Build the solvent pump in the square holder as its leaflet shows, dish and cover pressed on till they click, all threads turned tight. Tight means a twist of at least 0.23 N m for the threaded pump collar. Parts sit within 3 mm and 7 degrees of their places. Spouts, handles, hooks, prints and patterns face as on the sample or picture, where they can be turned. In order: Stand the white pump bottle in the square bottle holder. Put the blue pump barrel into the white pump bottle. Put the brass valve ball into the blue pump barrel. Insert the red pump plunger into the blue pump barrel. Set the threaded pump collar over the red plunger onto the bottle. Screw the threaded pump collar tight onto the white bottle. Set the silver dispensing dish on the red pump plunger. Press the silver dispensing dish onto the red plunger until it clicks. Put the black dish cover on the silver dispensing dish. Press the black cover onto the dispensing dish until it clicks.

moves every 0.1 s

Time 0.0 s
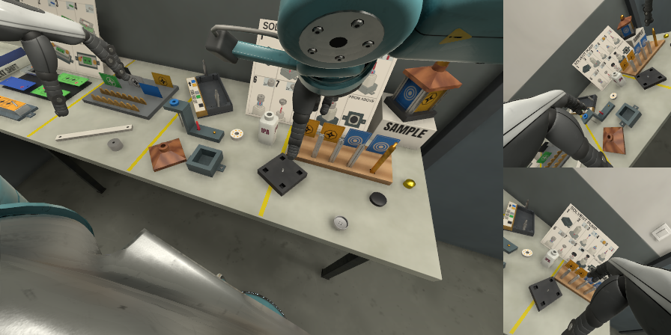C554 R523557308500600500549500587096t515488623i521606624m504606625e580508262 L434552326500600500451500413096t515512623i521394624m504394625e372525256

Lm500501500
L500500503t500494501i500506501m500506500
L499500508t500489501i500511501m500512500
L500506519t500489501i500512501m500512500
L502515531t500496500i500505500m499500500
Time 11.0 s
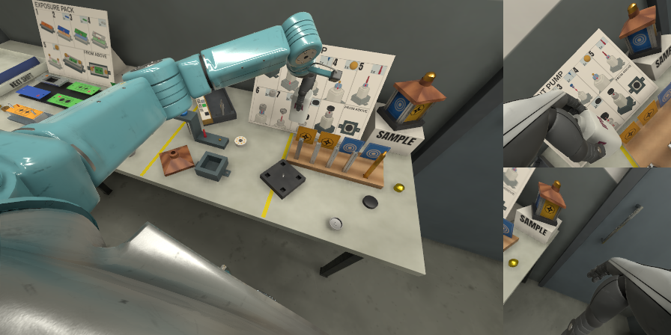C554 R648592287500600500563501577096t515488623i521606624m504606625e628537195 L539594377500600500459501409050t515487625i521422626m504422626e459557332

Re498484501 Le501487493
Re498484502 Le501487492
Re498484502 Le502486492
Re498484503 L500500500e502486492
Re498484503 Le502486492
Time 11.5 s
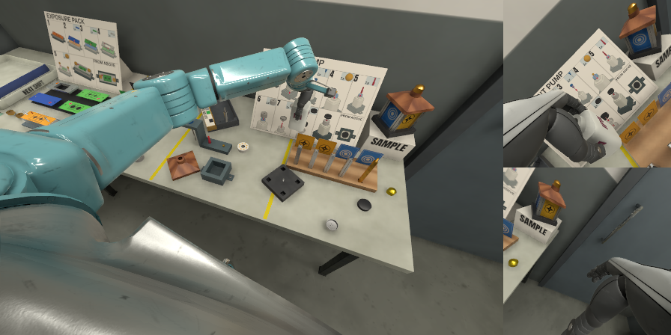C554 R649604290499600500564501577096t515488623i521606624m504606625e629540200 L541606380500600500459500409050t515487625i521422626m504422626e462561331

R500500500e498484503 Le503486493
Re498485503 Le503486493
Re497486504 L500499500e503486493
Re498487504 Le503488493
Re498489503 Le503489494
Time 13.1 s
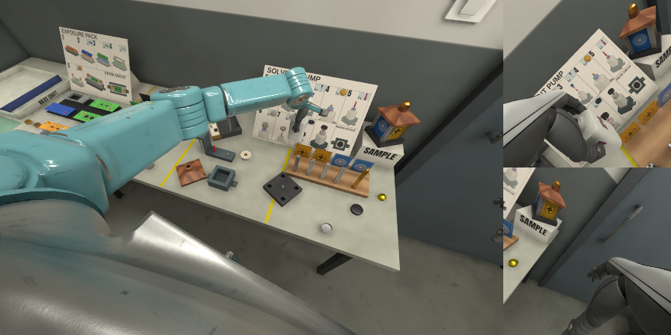C554 R651620294499600500564501577096t515488623i521606624m504606625e628545208 L542621383500600500459501409050t515487625i521422626m504422626e466566328

B497531516
R496497502500500499500 B496544523
L496500502 B495552528
B495556530
B495556529
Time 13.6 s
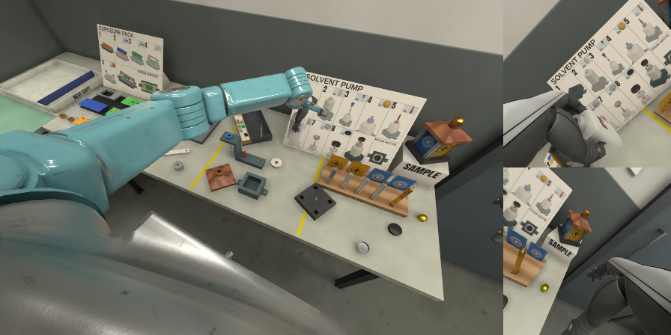C554 R651620294500600500564500577096t515488623i521606624m504606625e628545207 L543621383501600500459501409050t515487625i521422626m504422626e467566328

R500500499 B496550526
B496540522
B497527515
L503499498 B499512507
hold
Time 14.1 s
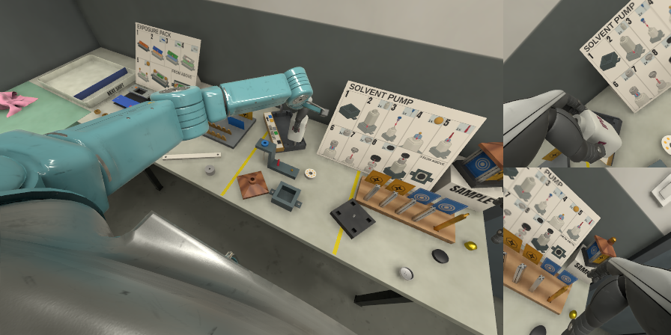C554 R652619293500600500564500577096t515488623i521606624m504606625e629545207 L543621383501600500459501409050t515487625i521422626m504422626e468566328

hold
hold
hold
hold
hold
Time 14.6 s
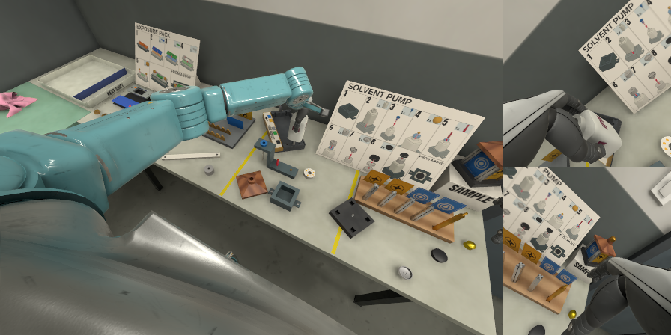C554 R652620293500600500564500577096t515488623i521606624m504606625e629545207 L543621383501600500459501409050t515487625i521422626m504422626e467566328

hold
hold
hold
L499494497
L498489492
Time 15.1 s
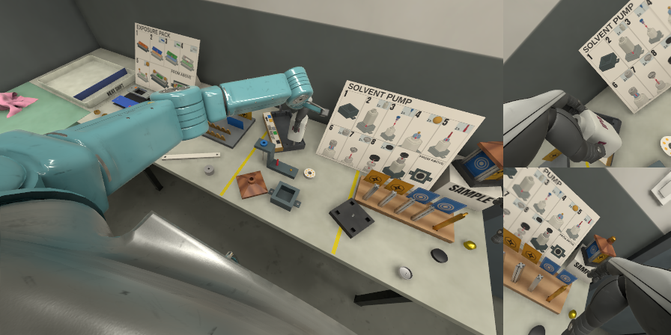C554 R651620294500600500564500577096t515488623i521606624m504606625e628545207 L543621383500600500459501409050t515487625i521422626m504422626e466566328

L495488480499501499500
L491492466497502499500
L488500456496502499500
L487507451495502499500
L487513450495502498500e474512496
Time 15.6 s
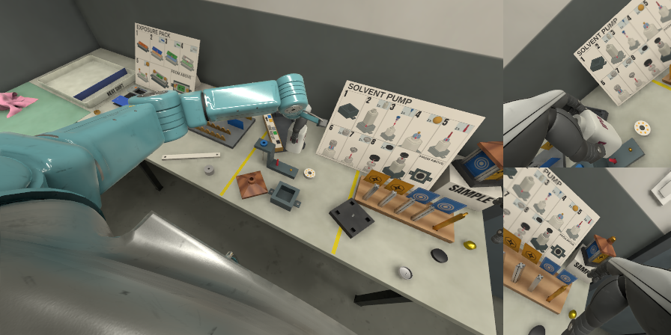C554 R651620294500600500564500577096t515488623i521606624m504606625e628545207 L538618365502600496456497410050t515487625i521422626m504422626e454570329

L487518451495503498500e477512495
L488524453495503499500e480515492
L489528456495502499500e484517490
L491531464495502499500
L493533473
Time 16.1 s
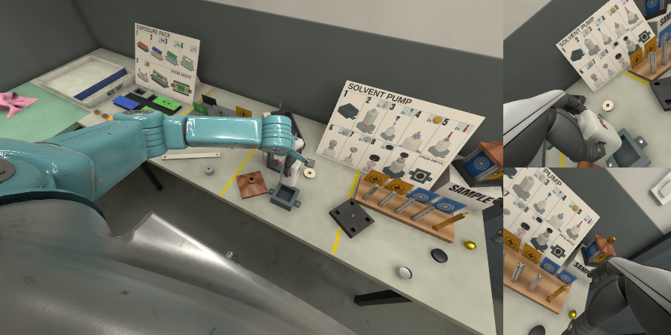C554 R651620294500600500564500577096t515488623i521606624m504606625e628545207 L532631341505599488452492413050t515487625i521422626m504422626e444578325

L495527484498501500500
L498518493
L500509498499500500500
hold
L500500500
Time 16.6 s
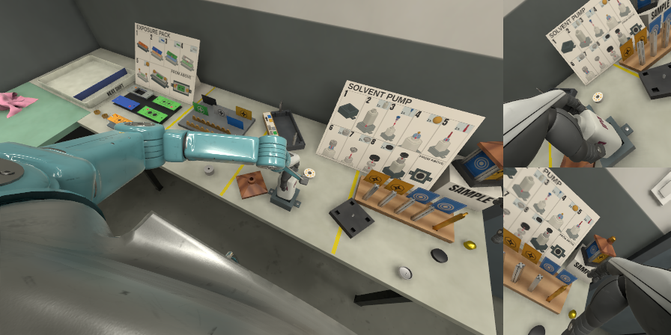C554 R651620294500600500564500577096t515488623i521606624m504606625e628545207 L530640336505599486451490413050t515487625i521422626m504422626e443582322

hold
L500500501
L502504502501500500500
L503507503
L502509502501500500500
L501508501
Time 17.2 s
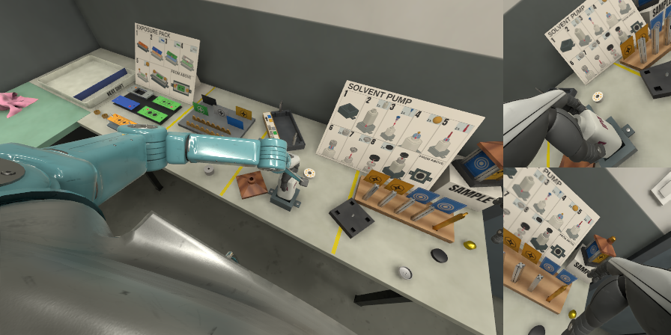C554 R651620294500600500564500577096t515488623i521606624m504606625e628545207 L531643337505599487452491413050t515487625i521422626m504422626e444583321

L500506501
L498504502
L498503503
L498503503
L499503502501500500500
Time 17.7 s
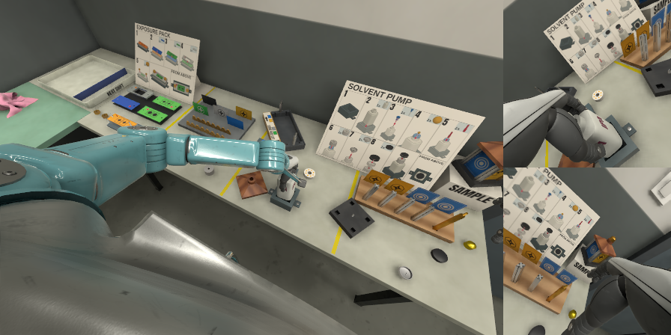C554 R651620294500600500564500577096t515488623i521606624m504606625e628545207 L531645338505599487452491413050t515487625i521422626m504422626e443584321

L500503501502500501500
L502504498504500502500
L503504496506500503500
L504505493508500503500
L504506492509500503500
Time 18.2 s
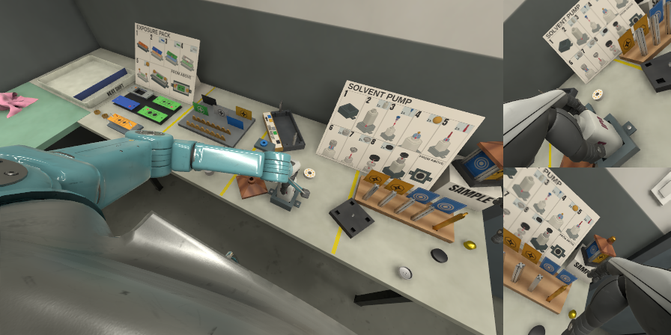C554 R651620294500600500564500577096t515488623i521606624m504606625e628545207 L532648337501600497452498412050t515487625i521423626m504422626e446586319

L502509495506500502500
L501510498e504502498
L500509500
L500505500
L500504499
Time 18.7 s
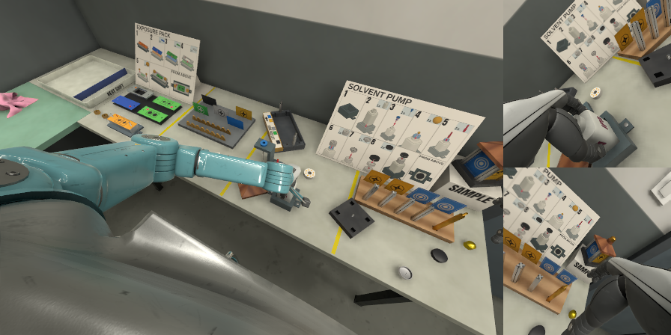C554 R651620294500600500564500577096t515488623i521606624m504606625e628545207 L532652336500600501452500412050t515487625i521423626m504422626e448587318

L500503500
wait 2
Lt501496500i499502500
Lt500499500i500501500m500501500
Lt500501500i500499500m500499500
Lt500501500i500499500m500498500
Lt500502500i500498500m500497500
L500500500t500503500i500497500m500497500
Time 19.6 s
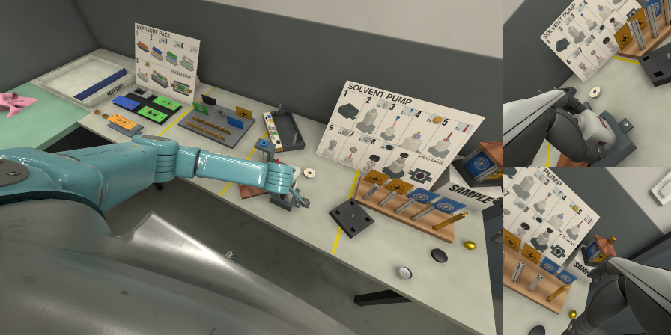C554 R651620294500600500564500577096t515488623i521606624m504606625e628545207 L532652336500600501452500412054t515489625i521421626m504420626e448588317

Lt500506500i500493500m500493500
Lt500508500i500490500m500491500
Lt500505500
hold
hold
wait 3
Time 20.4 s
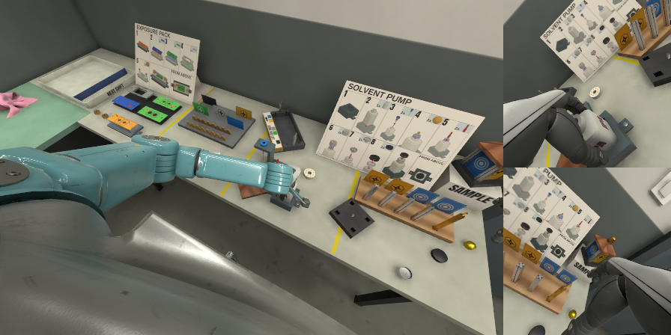C554 R651620294500600500564500577096t515488623i521606624m504606625e628545207 L532652336500600501452500412071t515496625i521411626m504410626e448588317

L500498500
L500493500
L500485500
L500474500
L499467500
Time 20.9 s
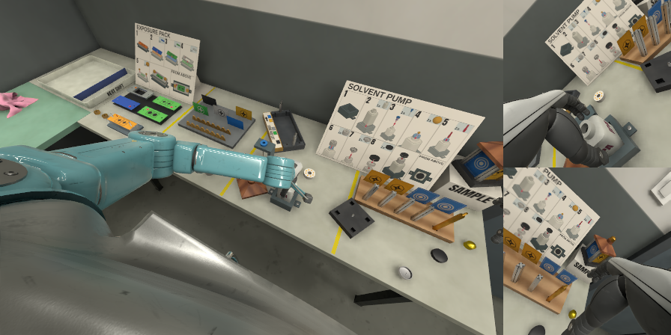C554 R651620294500600500564500577096t515488623i521606624m504606625e628545207 L532644336500600501452501412071t515496625i521411626m504410626e447586319

L500471500
L500480500e500491507
L500490500
hold
L500500500
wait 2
Lt500502500i499498500m500506498
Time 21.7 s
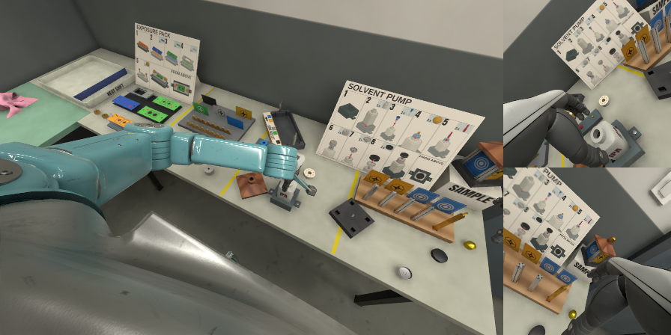C554 R651620294500600500564500577096t515488623i521606624m504606625e628545207 L532637336500600501452500412071t515496625i521411626m504410626e447582322

Lt500507500i497492500m500523490
Lt500512499i496487499m501538473
Lt500514499i495487498m502538459
Li497492498m503524460
hold
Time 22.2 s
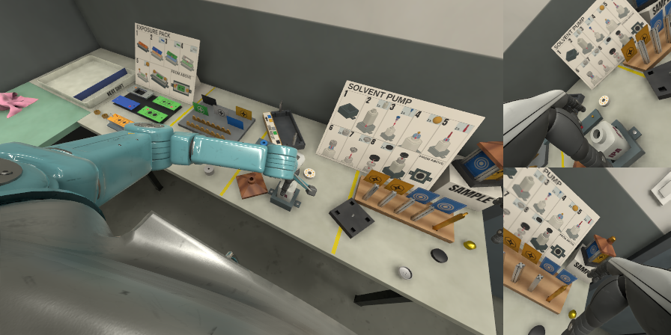C554 R651620294500600500564500577096t515488623i521606624m504606625e628545207 L532637336500600501452500412071t515511623i516395624m506455581e447582322

hold
Lt500501500m500500496
Lm500500498
Lt500495501i499504501
L500499500t500489502i499512502
L500497501t500487501i499517497
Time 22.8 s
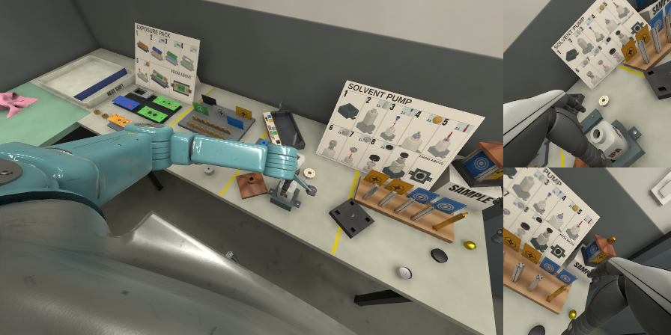C554 R651620294500600500564500577096t515488623i521606624m504606625e628545207 L532637336500600501452500412066t515509624i515399625m506456574e447582322

L499493503t500488500i500514495
L498490505i500511489
L496489509i501511485
L493489514t500500497i501511488
L491490520t500496494i501509493
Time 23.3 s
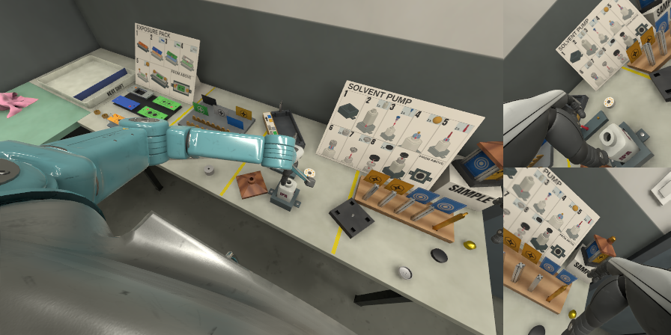C554 R651620294500600500564500577096t515488623i521606624m504606625e628545207 L530632340500600501452501412042t515496624i516423610m506456574e445580323

L489492524t501490486i501502498
L488495526t501489484i501503500
L488497527t500490487i500501500
L488499527t500494496
L488500526t500495501i501507497m500500498e490491504
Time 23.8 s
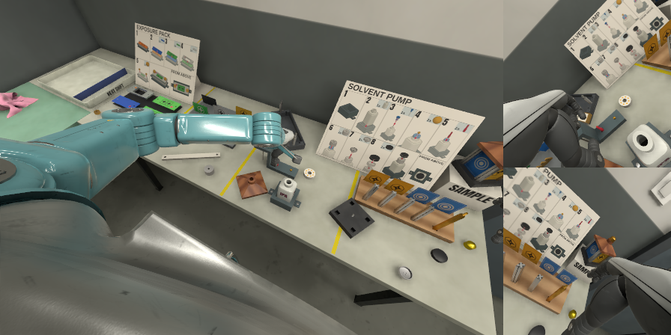C554 R651620294500600500564500577096t515488623i521606624m504606625e628545207 L524629353499600501452500412026t516482608i517427608m506456574e439575325

L488501527t500497499i500501500m499500500e491491504
L488502526500500499500t501496497i501504499m500500499e493493502
L488504526t501488494i501509497m500500498
L489506526t500500499i499498501m500500501
L489508526i499495501
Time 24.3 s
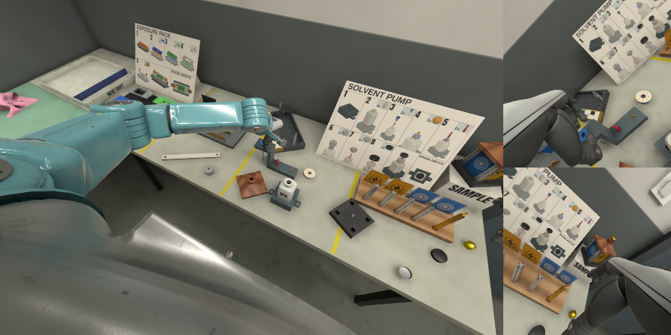C554 R651620294500600500564500577096t515488623i521606624m504606625e628545207 L518631368500600500452500412012t517473605i518435605m506457572e436572327

L489509525m500500502
L490512522
L491513518
L494514513
L496513508
